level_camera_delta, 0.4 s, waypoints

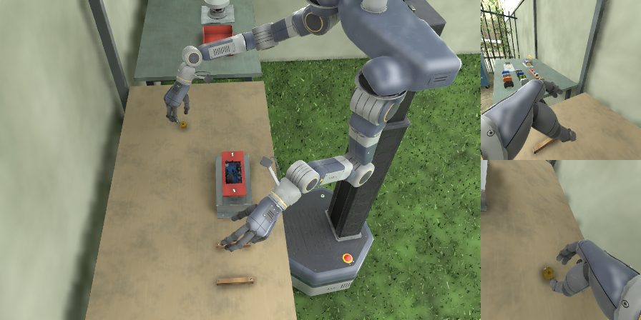R -243 1093 1125, 0 100 0, -61 0 -79, 42, tips 15 19 124, 24 75 126, 6 75 125, -10 40 66, -21 39 60. L -31 932 523, -75 66 -3, 21 27 94, 85, tips 15 4 125, 24 -97 125, 6 -97 125, -10 -40 66, -21 -39 59. Base. Camera 1154, -1 77 63, 100 1 0

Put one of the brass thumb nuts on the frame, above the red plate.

R501504498500500500498t500503500i500497500m500497500r500500500l501501500 L500500500500500500501i500501500m500500500r500500500l500500500 B500500500
